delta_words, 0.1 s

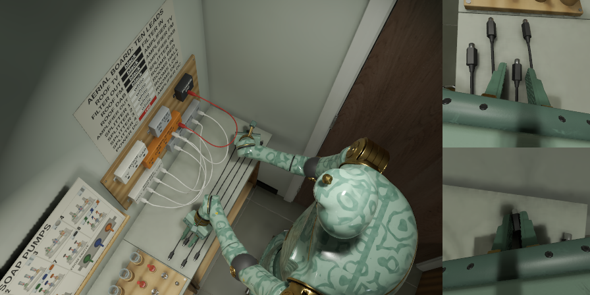R 94 1578 796, 9 71 70, 99 -1 -12, 14. L -165 1578 310, -49 71 -51, -72 0 70, 32. Base. Camera 1593, -2 91 42, 100 2 0

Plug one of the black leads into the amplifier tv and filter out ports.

R down 2 away 1 tipaway 0 close 14 L right 1 up 1 tipaway 0 open 1 B500500500
